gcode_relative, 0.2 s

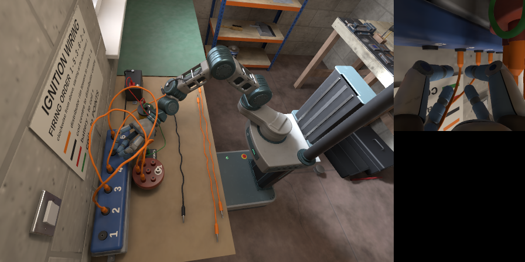R 779 95 992, 73 62 -28, -31 67 68, 35, tips 0 -27 157, 27 0 158, 0 27 157, -29 0 157. Base. Camera 638 478 1715, -20 -53 -83, -98 15 14

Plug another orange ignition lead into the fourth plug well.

G91 G1 X-40.3 Y-28.5 Z13.9 A-1.8 B2.2 C-0.2 S33.8
M100 (ring) -0.2 0.0 1.0
